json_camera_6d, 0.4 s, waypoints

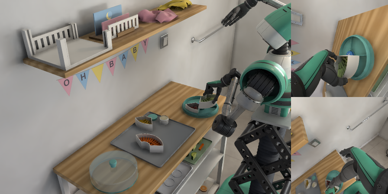R 497 -462 1754, -67 74 -2, -14 -10 98, 96, tips 15 -12 123, 21 106 124, 4 106 125, -13 107 122, -28 104 102. L 380 11 1735, -40 89 19, 56 41 -72, 43, tips 16 -7 125, 15 -86 125, 6 -45 63, -10 -43 56, -22 -41 51. Base. Camera 1007, -4 -86 -51
{"right": {"position": [0.497, -0.462, 1.754], "rotation": [-0.725, -0.667, -0.172, -0.140, -0.102, 0.985], "gripper": 0.096, "thumb": [0.015, -0.012, 0.123], "index": [0.021, 0.106, 0.124], "middle": [0.004, 0.106, 0.125], "ring": [-0.013, 0.107, 0.122], "little": [-0.028, 0.104, 0.102]}, "left": {"position": [0.380, 0.011, 1.735], "rotation": [0.724, 0.181, 0.665, 0.560, 0.409, -0.721], "gripper": 0.043, "thumb": [0.016, -0.007, 0.125], "index": [0.015, -0.086, 0.125], "middle": [0.006, -0.045, 0.063], "ring": [-0.010, -0.043, 0.056], "little": [-0.022, -0.041, 0.051]}, "base": [0.000, 0.000, 0.000]}

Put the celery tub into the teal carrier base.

{"right": {"position": [0.497, -0.462, 1.754], "rotation": [-0.725, -0.667, -0.172, -0.140, -0.102, 0.985], "gripper": 0.096, "thumb": [0.015, -0.012, 0.123], "index": [0.021, 0.106, 0.124], "middle": [0.004, 0.106, 0.125], "ring": [-0.013, 0.107, 0.122], "little": [-0.028, 0.104, 0.102]}, "left": {"position": [0.382, 0.014, 1.737], "rotation": [0.727, 0.174, 0.664, 0.563, 0.402, -0.722], "gripper": 0.028, "thumb": [0.016, -0.026, 0.123], "index": [0.016, -0.069, 0.124], "middle": [0.006, -0.044, 0.063], "ring": [-0.011, -0.043, 0.056], "little": [-0.021, -0.041, 0.051]}, "base": [0.000, 0.000, 0.000]}
